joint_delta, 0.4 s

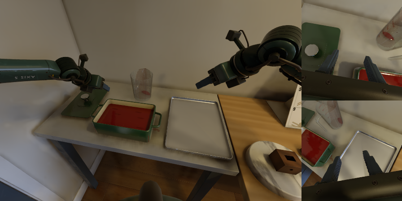R joints 73 58 -54 118 -106 76 26, 508 -192 1019, 56 32 -76, 51 -86 0, 53. L joints 108 44 -123 90 -104 37 44, 638 237 908, 62 -15 -77, -23 -97 0, 61. Torso joints 330. Base. Head 0 40. Camera 114 0 1268, 77 0 -64, 0 -100 0

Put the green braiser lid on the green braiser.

R501500500500500501500500 L459574526401634473267500 B500500500
